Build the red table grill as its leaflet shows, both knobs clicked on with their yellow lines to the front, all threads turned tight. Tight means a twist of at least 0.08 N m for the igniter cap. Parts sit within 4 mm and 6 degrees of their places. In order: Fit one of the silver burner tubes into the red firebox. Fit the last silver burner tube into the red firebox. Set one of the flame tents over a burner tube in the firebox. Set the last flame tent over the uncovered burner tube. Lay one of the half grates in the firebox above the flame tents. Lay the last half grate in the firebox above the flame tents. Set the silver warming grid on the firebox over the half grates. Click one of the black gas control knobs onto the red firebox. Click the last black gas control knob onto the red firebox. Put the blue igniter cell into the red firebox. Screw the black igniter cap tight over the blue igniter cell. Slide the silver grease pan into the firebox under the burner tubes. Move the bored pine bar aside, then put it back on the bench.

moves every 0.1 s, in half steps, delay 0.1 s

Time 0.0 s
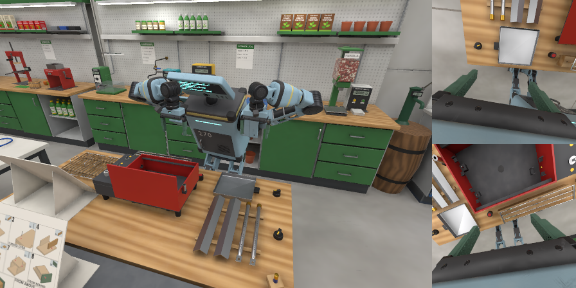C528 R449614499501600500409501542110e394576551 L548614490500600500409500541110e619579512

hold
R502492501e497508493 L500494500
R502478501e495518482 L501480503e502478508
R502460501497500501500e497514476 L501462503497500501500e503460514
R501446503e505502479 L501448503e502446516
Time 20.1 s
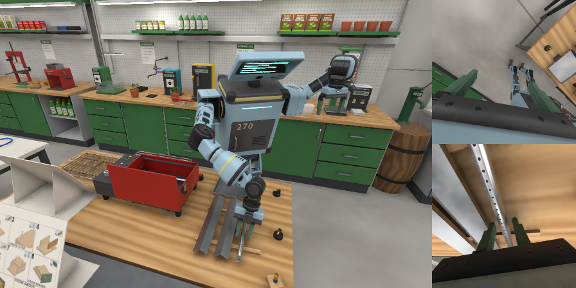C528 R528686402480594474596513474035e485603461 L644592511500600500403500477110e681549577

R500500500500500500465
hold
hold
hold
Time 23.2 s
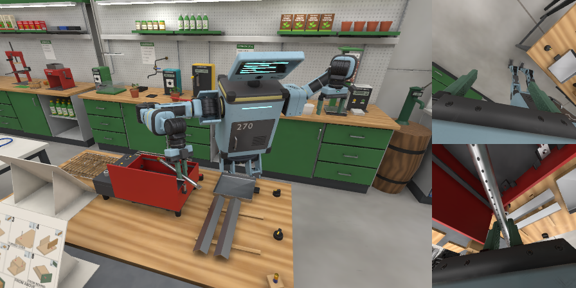C528 R463638439514594469569514571018e411594516 L644592511500600500403500477110e681549577

R394512549500452500500e486554580
R404528541501454498500e493548568
R421540534500460500500
R449540521502472501500
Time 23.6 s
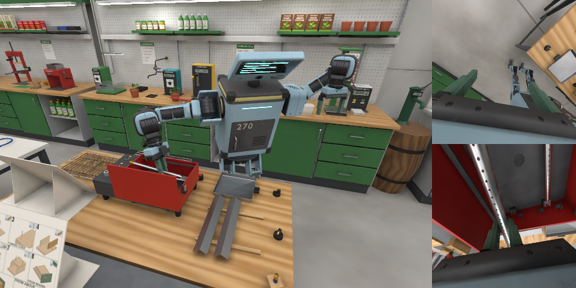C528 R441642449524594475540514591018e407606534 L643592511500600500403500477110e681549577

R473530511501484503500
R489514505501492503500
R496504502
hold
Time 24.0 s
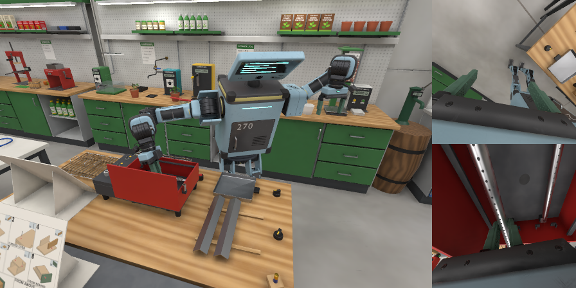C528 R436648452526594479529514595018e407608538 L644592511500600500403500477110e681549577

hold
R500506500
R498514499
R497526501502498501500
R497538501
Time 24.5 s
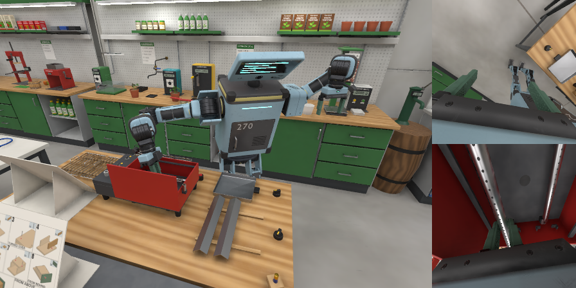C528 R435650451526594479529513595018e407608539 L644592511500600500403500477110e681549577

R498552499
R498560499e502506501
R500556500e501506498
R500546500e501504498
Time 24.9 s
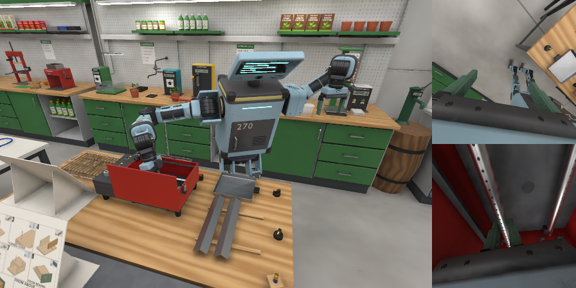C528 R435662451526594480528513595018e407608539 L644592511500600500403500477110e681549577

R501534503
R500518500
hold
hold
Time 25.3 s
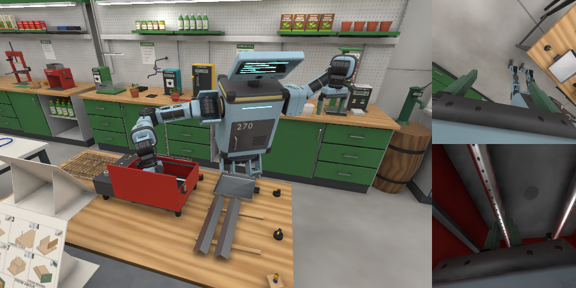C528 R435668451526594479528513595018e407609538 L644592511500600500403500477110e681549577

hold
R500502500
R500504500
R500506500
R498508499
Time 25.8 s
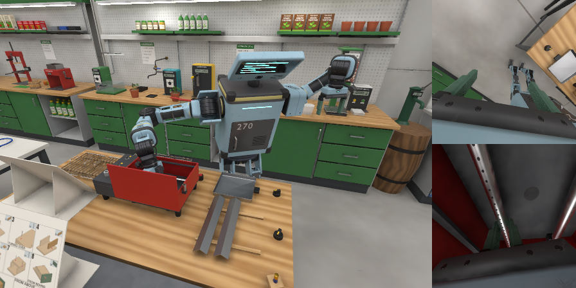C528 R435669451526594479528513595018e407609538 L644592511500600500403500477110e681549577

R498512499e498488496
R499514502e498488499
R499512502e499494497
R500510500
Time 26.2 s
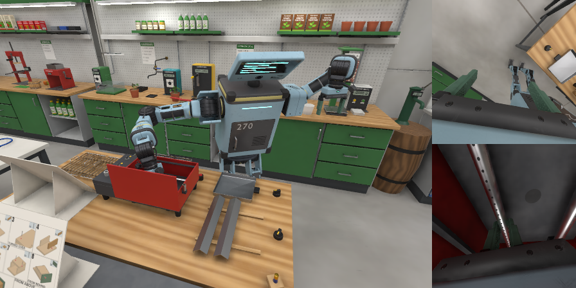C528 R435671451525594479528513595018e407607538 L644592511500600500403500477110e681549577

R501508498
R501506498500500500512
hold
hold
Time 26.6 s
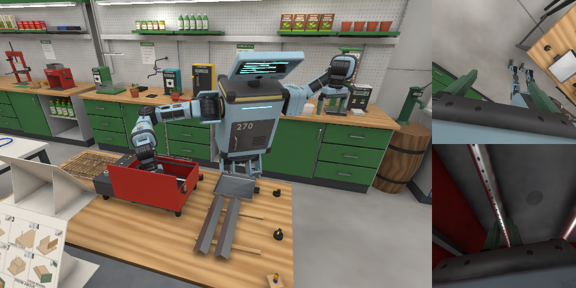C528 R435673451526594479528513595019e407606537 L644592511500600500403500477110e681549577

hold
hold
hold
R502486501
R502470501
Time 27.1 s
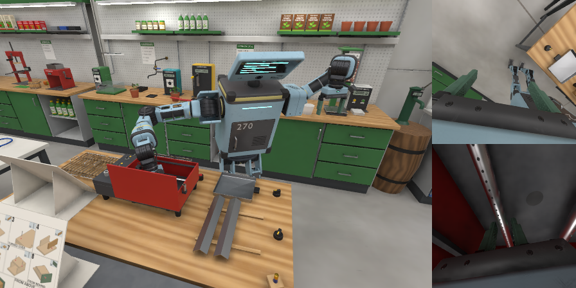C528 R435673451525595480528513595030e407606537 L644592511500600500403500477110e681549577

R509456504499496502500
R523444506501488503539
R546430507504476505500
R567420505505466506500
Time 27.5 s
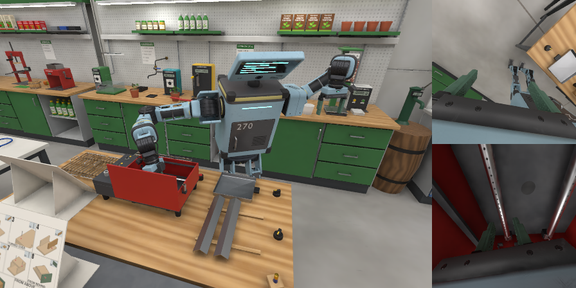C528 R438662452525595481522513597045e407606538 L644592511500600500403500477110e681549577

R583422496506458509500
R589430486506450509500
R594448472505444511500
R597468460504440512500
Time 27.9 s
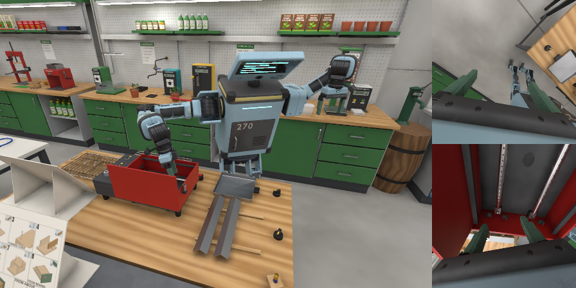C528 R457646451523597493488510599069e409600526 L644592511500600500403500477110e681549577

R597496450501436513500e551442380
R593522442501434513500
R581544439498436513500
R574564441497438512500
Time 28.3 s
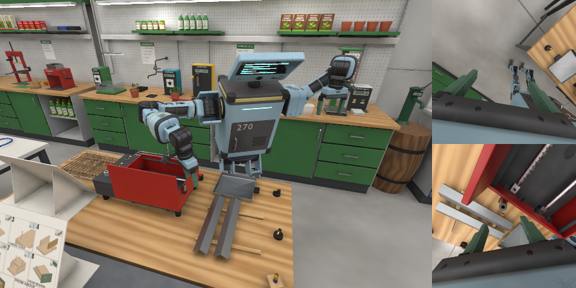C528 R477647439514599504443505582069e419588500 L644592511500600500403500477110e681550576

R563580443495440511500
R555586443493440510500
R545584448492446509500
R533578455491452506500
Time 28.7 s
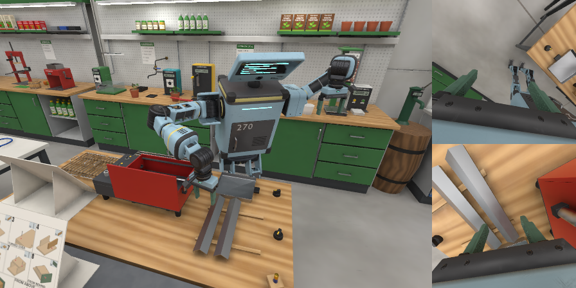C528 R491664427503600504412501548069e437587481 L644592511500600500403501477110e681550576

R520558467492464504500
R511536481495478504500
R504516491
hold
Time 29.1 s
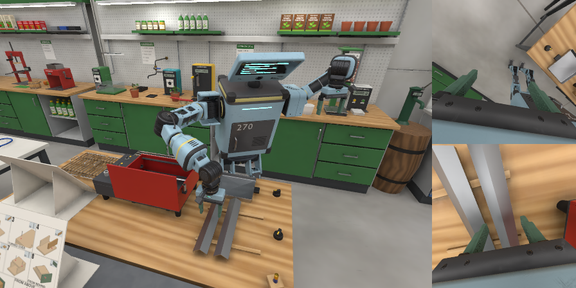C528 R496675421499600501404499526069e446592473 L644592511500600500403500477110e681550576

R498500499498500499500
hold
hold
R500508500
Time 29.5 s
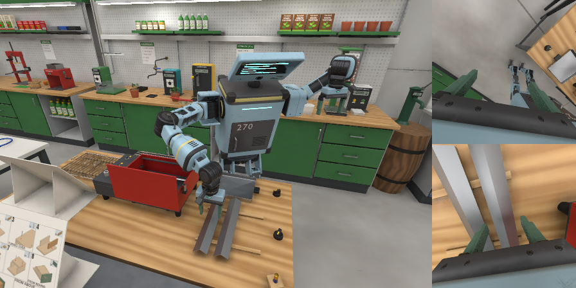C528 R495675421499600500403499526069e446593473 L644592511500600500403500477110e681550576

R500516500
R503528499498500499500
R503536499e509510497
R503540499
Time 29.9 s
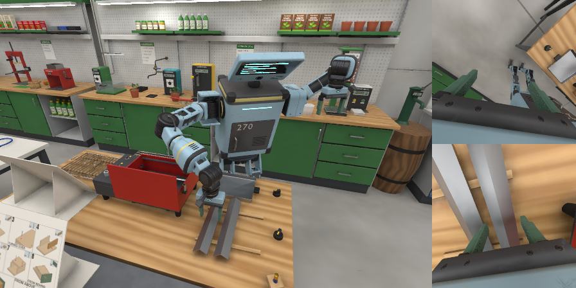C528 R496680421500600500403500526069e446594473 L644592511500600500403500477110e681550576

R501536498
R499534502
R500520500
hold
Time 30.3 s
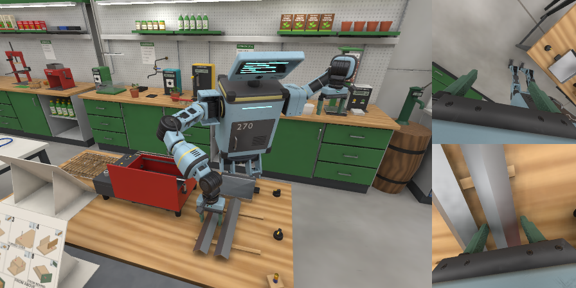C528 R496687421500600499403500526069e449598472 L644592511500600500403500477110e681549577

R500504500
hold
R500500500500500500473
hold
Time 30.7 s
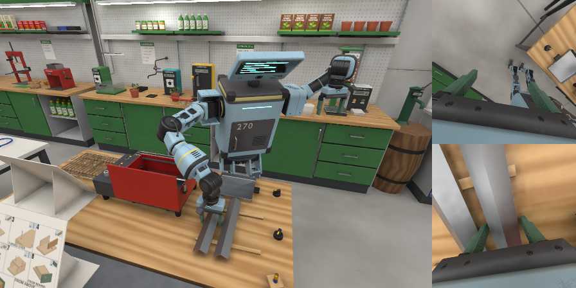C528 R496688421500600499403500526067e449598472 L644592511500600500403500477110e681549577

hold
hold
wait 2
R500486500
R500468500
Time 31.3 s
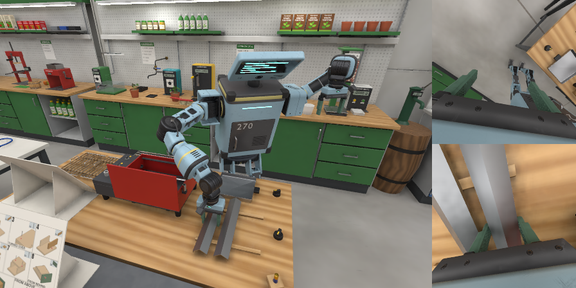C528 R496688421500600499403500526056e449598472 L644592511500600500403500477110e681549577

R500442500
R499420502500502500500
R495398507500508500500
R491384513500514500500e471446524
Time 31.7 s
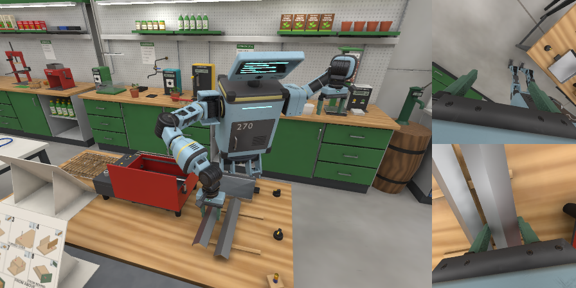C528 R496676421500600499404500527056e446593474 L644592511500600500403500477110e681549577

R484378520501522498500e467446531
R476380527501530498500e464452536
R469384535500538500500
R461390543500546500500
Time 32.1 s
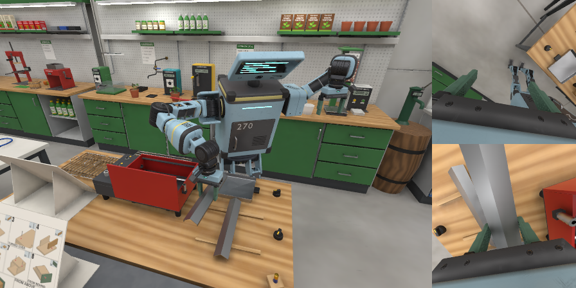C528 R493651425501600499409501542056e439582480 L644592511500600500403500477110e681549577

R449396550501554498500
R438410559501562498500
R424432565500568500500
R415456568500572500500
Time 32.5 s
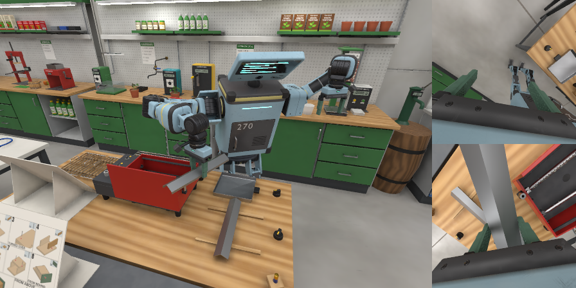C528 R482629436501600498432502573056e427578492 L644592511500600500403500477110e681549577

R403482567501572498500
R397508563501568498500
R392532552500560500500
R394550542500554500500
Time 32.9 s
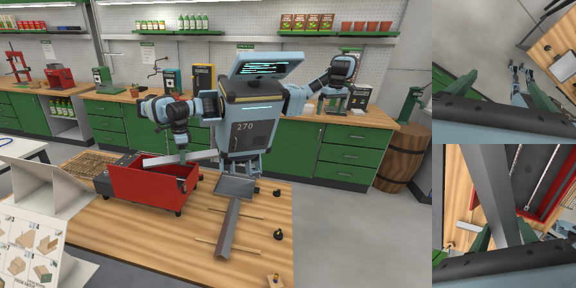C528 R462624450501600497478503597056e414587510 L644592511500600500403500477110e681549577

R398566529502548501500
R401574517502542501500e487558566
R411574507500534500500
R425568500498526499500
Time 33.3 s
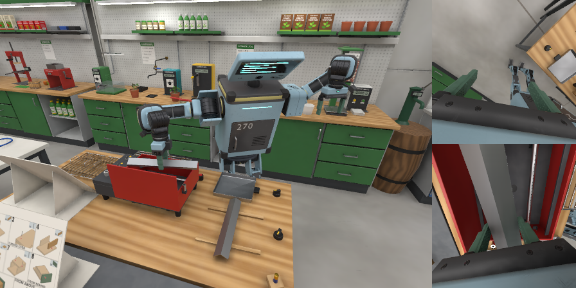C528 R439637456500600497514503599056e408601526 L644592511500600500403500477110e681549577

R445552499499518502500
R466532496499510502500
R485512497
R496504499500502500500
